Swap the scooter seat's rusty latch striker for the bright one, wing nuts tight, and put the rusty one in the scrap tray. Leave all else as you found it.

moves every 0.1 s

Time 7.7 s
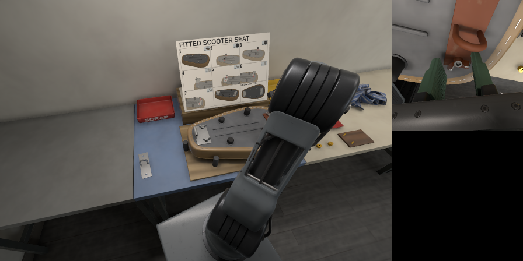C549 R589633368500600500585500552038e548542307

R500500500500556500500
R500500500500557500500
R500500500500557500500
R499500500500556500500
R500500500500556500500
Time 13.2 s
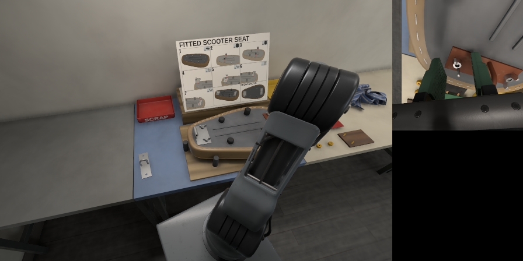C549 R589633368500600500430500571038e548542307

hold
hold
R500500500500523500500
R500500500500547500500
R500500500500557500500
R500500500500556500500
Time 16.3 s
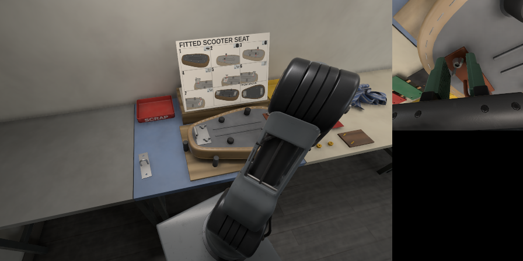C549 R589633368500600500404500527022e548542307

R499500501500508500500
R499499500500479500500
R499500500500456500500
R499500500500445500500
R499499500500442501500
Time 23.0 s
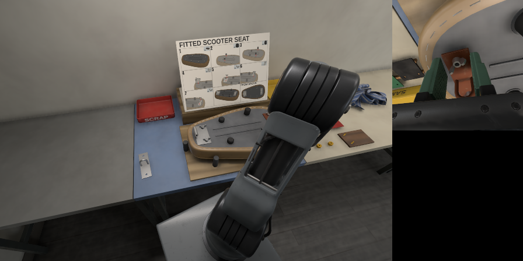C549 R589633368500600500400500498032e548542307

R500500500500553500500
R500500500500534500500
R499500500500508500500
R499500500500479500500
R499500500500455500500
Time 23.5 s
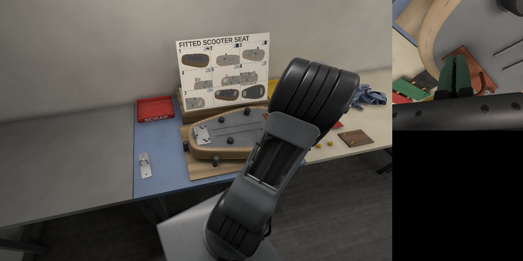C549 R589633368500600500401500516003e548542307

R499500500500445500500
R499500500500442500500
R499500500500442501500
R499500500500443501500
R499500500500443500500
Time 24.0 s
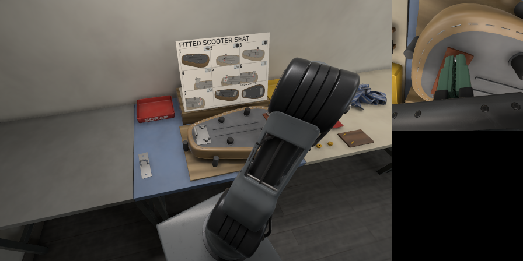C549 R589633368500600500429500430002e548542307

R499500500500442500500
R499500500500443501500
R499500500500443501500
R499500500500443500500
R499500500500443500500
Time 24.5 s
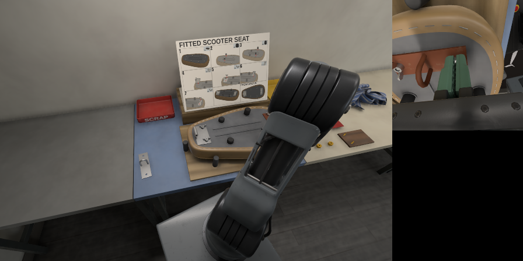C549 R589632368501600500536500407002e548542307

R499500499500443501500
R499500499500443501500
R499500499500443500500
R499500499500444500500
R499500499499444500500
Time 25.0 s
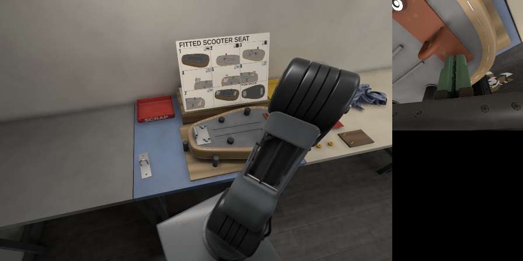C549 R589632368500600501599500484002e548542307

R499499499500443500500
R499499499500443500500
R499499499500443500500
R499499499500443500500
R499499499500443500500
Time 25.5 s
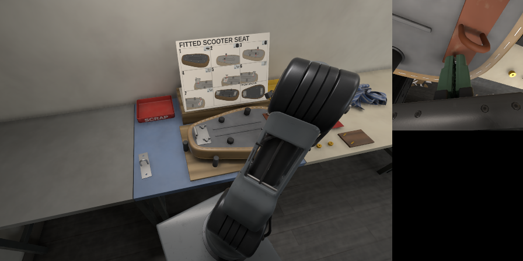C549 R589632368500600500563499578002e548542307

R499499499500443500500
R499499499500443500500
R499499500500444500500
R499499500500444500500
R499499500500443500500
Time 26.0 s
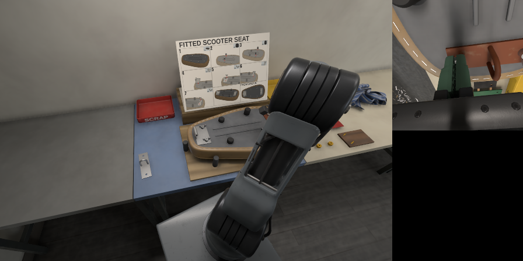C549 R589632368500600500464500593002e548542307

R500499500500447501536
R500499500500466501500
hold
R499499500500498500500
hold
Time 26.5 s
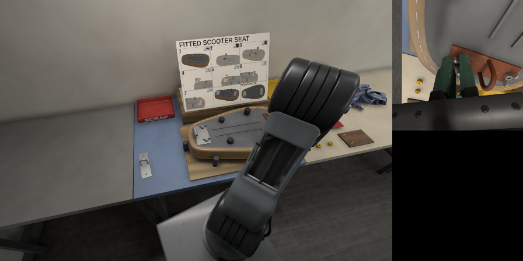C549 R589632368500600500430500571015e548542307

R500500500
hold
hold
hold
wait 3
R500500500500523500500
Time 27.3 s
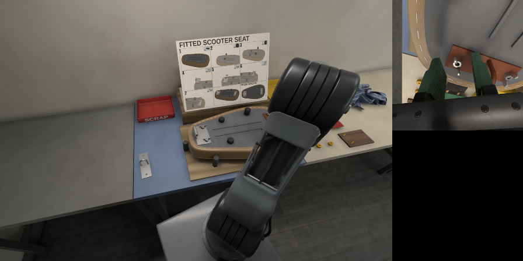C549 R589632368500600500430500572038e548542307

R500500500500547500500
R500500500500556500500
R500500500500556500500
R500500500499557500500
R500500500499557500500
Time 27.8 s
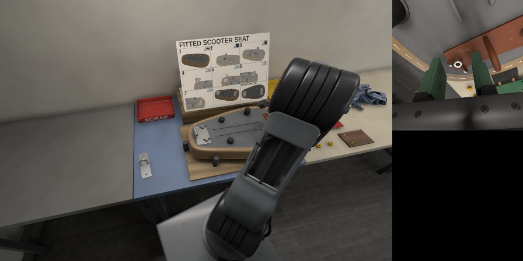C549 R589632368500600500519500598038e548542307

R500500500500557500500
R500500500500556500500
R500500500500556500500
R500500500499557500500
R499500500499557500500
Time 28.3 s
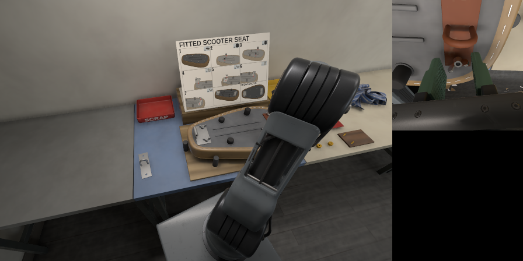C549 R589632368500600500594500533038e548542307

R500500500500557500500
R500500500500557500500
R500500500500557500500
R500500500500557500500
R500500500500556500500
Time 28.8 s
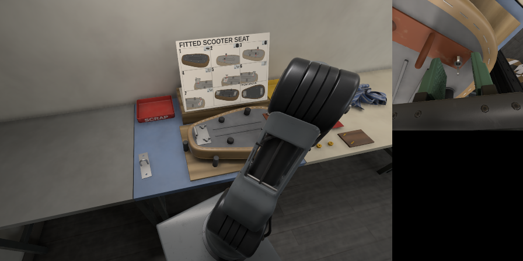C549 R589632368500600500576500435038e548542307

R500499500499557500500
R500500500499556500500
R500500500500557500500
R500500500500557500500
R500500500500556500500
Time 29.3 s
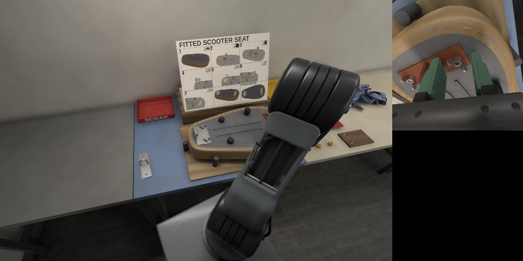C549 R589632368500600500482500402038e548542307

R500500500500557500500
R500500500500557500500
R500500500499556500462
R500500500499556500500
R500500500500557499500
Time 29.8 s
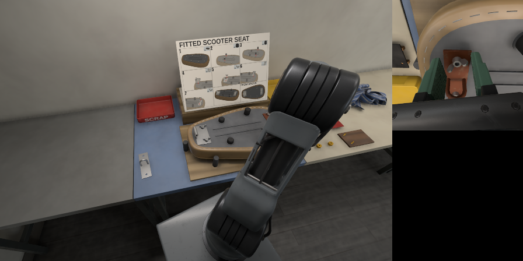C549 R589632368500600500406500467038e548542307

R500500500500556499500
R499500500500553500500
R500500500500534500500
R500499500500509500500
R500499500500480500500
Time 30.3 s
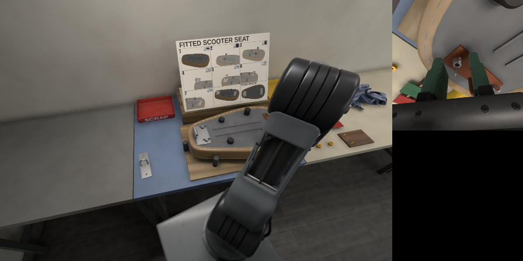C549 R589632368500600500406500535029e548542307

R500500500500459500500
R500500500500449500500
R499500500500447500500
R499500500500447500500
R499500500500446501500
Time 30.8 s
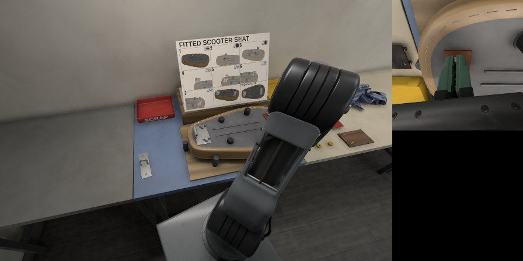C549 R589632368500600500408501460003e548542307

R499500500500447501500
R499500500500447500500
R499500500500447500500
R499500500500447501500
R499500500500447501500
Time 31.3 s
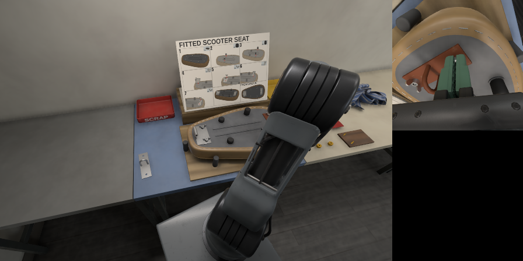C549 R589632368500600500492500400002e548542307

R498500500500446501500
R498500500500447501500
R498500499500451501500
R499498499500469500500
R499496499
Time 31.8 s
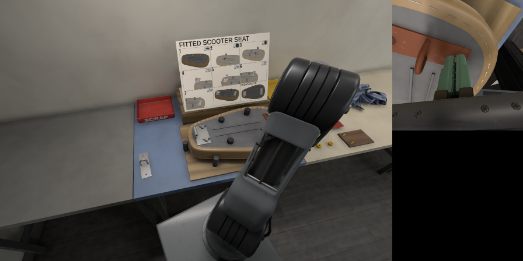C549 R589632368501600500570500429002e547542306

hold
R500499500500500501500
hold
R500500500
R500499500
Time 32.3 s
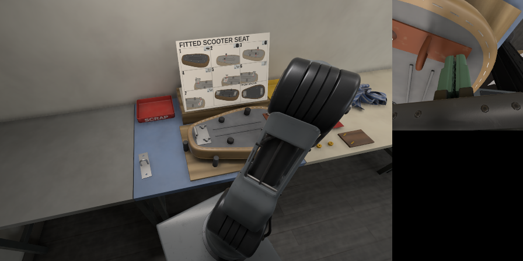C549 R589631368500600500571500430002e548542306

R500496500
R499493500500499500500
R492492499500495500500
R483492499500491500500
R473496498499487500500
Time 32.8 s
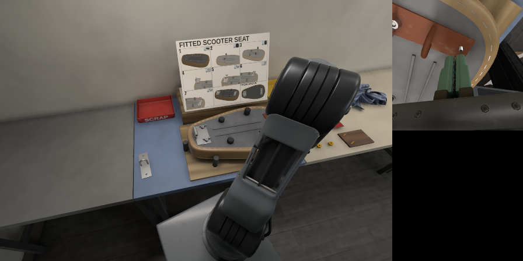C549 R585628368500600500576500435002e545540304

R468500497500485500500
R475509498500486500500
R487516499500489500500
R496516500500493500500
R499511499500497500522
